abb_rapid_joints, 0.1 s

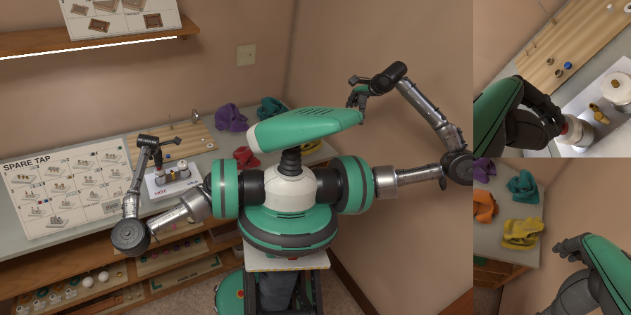R joints 47 117 21 122 124 -92 38, 300 -284 386, 0 0 -100, 100 0 0, 96, tips 15 -12 123, 21 106 124, 4 106 125, -13 107 122, -28 104 102. L joints 113 127 -84 133 81 -74 20, 324 481 140, -2 3 -100, -97 -24 1, 0, tips 14 -43 124, 24 -50 125, 6 -51 125, -10 -40 59, -21 -40 54. Torso joints 210. Base. Camera -545 193 920, 75 -4 -66, -5 -100 0
T_ROB_R: MoveAbsJ [46.7,116.8,21.0,122.0,123.6,-92.1,37.5], vmax, fine, tool0;
T_ROB_R: g_MoveTo 96.0;
T_ROB_R: Set_thumb [15.0,-12.1,123.1];
T_ROB_R: Set_index [21.1,105.7,124.2];
T_ROB_R: Set_middle [4.0,106.3,125.3];
T_ROB_R: Set_ring [-12.5,106.7,121.6];
T_ROB_R: Set_little [-28.2,104.4,102.2];
T_ROB_L: MoveAbsJ [113.4,126.6,-84.2,132.9,81.4,-74.2,19.7], vmax, fine, tool0;
T_ROB_L: g_MoveTo 0.0;
T_ROB_L: Set_thumb [14.5,-42.9,123.5];
T_ROB_L: Set_index [24.3,-49.7,125.0];
T_ROB_L: Set_middle [6.1,-51.4,124.7];
T_ROB_L: Set_ring [-9.6,-39.7,59.3];
T_ROB_L: Set_little [-21.2,-39.7,53.6];
Set_torso [209.7];
Set_base [0.0,0.0,0.0];

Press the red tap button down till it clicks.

T_ROB_R: MoveAbsJ [46.7,116.9,21.1,121.9,123.7,-92.2,37.5], vmax, fine, tool0;
T_ROB_R: Set_thumb [14.9,-12.0,123.1];
T_ROB_L: MoveAbsJ [113.3,127.0,-84.4,133.0,81.4,-73.9,19.5], vmax, fine, tool0;
T_ROB_L: g_MoveTo 0.3;
T_ROB_L: Set_thumb [15.3,-48.8,121.6];
T_ROB_L: Set_index [23.1,-47.1,124.3];
T_ROB_L: Set_middle [6.2,-49.2,123.5];
T_ROB_L: Set_ring [-9.7,-40.2,58.5];
T_ROB_L: Set_little [-21.0,-40.1,52.9];
Set_base [0.3,0.4,0.0];
